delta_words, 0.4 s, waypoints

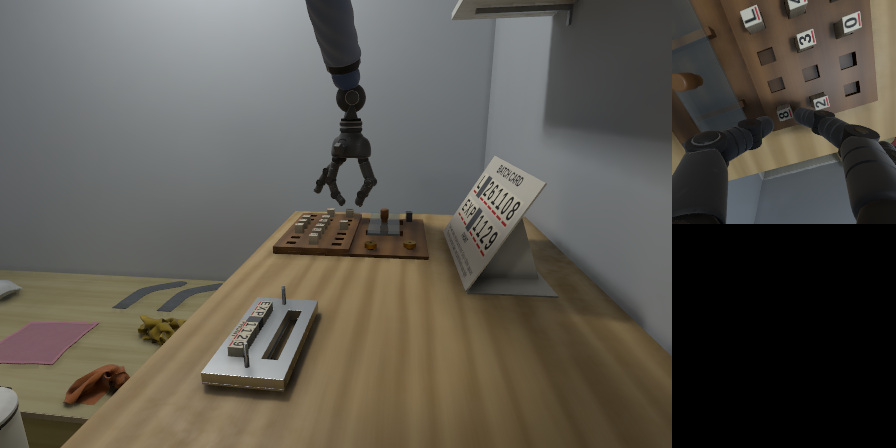R 38 252 1150, 0 100 0, -86 0 51, 72, tips 0 -24 177, 15 21 178, -15 118 160. Base. Camera 1122, 0 27 96, 100 1 0

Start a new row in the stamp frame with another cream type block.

R down 23 close 1t500500500i500500500m500500500 B500500500
